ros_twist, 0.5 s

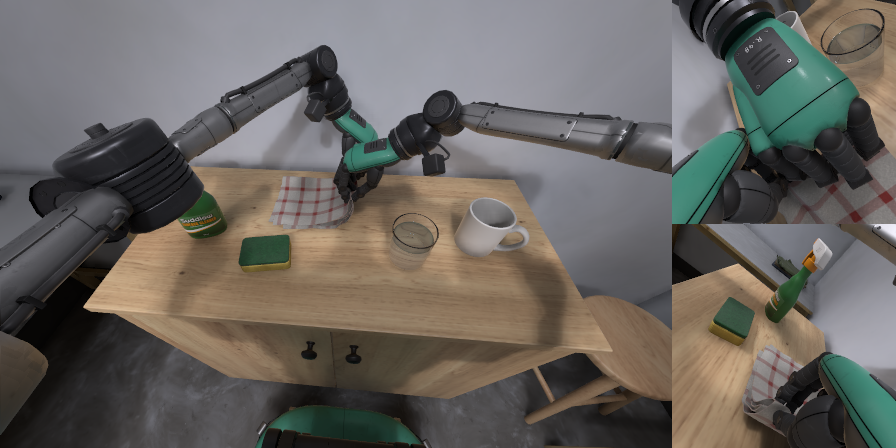R 540 9 134, 1 17 -99, 5 98 17, 0, tips 15 45 122, 22 57 126, 4 59 127, -12 49 120, -28 53 110. L 626 10 134, 1 13 -99, 3 99 13, 0, tips 13 -56 117, 24 -57 126, 3 -58 126, -13 -51 121, -27 -53 110. Base. Head 5 40. Camera 155 7 496, 65 7 -76, 8 -100 -1

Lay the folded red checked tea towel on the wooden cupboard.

right_twist: {linear: {x: -0.002, y: -0.017, z: -0.018}, angular: {x: 0.02, y: 0.01, z: -0.02}}
right_gripper: {position: 0.000}
right_thumb: {thumb_x: 0.000, thumb_y: 0.000, thumb_z: 0.000}
right_index: {index_x: 0.000, index_y: 0.000, index_z: 0.000}
right_middle: {middle_x: 0.000, middle_y: 0.000, middle_z: 0.000}
right_ring: {ring_x: 0.000, ring_y: 0.000, ring_z: 0.000}
right_little: {little_x: 0.000, little_y: 0.000, little_z: 0.000}
left_twist: {linear: {x: -0.002, y: -0.017, z: -0.018}, angular: {x: 0.02, y: 0.01, z: 0.00}}
left_gripper: {position: 0.000}
left_thumb: {thumb_x: 0.000, thumb_y: 0.000, thumb_z: 0.000}
left_index: {index_x: 0.000, index_y: 0.000, index_z: 0.000}
left_middle: {middle_x: 0.000, middle_y: 0.000, middle_z: 0.000}
left_ring: {ring_x: 0.000, ring_y: 0.000, ring_z: 0.000}
left_little: {little_x: 0.000, little_y: 0.000, little_z: 0.000}
cmd_vel: {linear: {x: 0.000, y: 0.000}, angular: {z: 0.000}}
head: {pan: 0.00, tilt: 0.00}
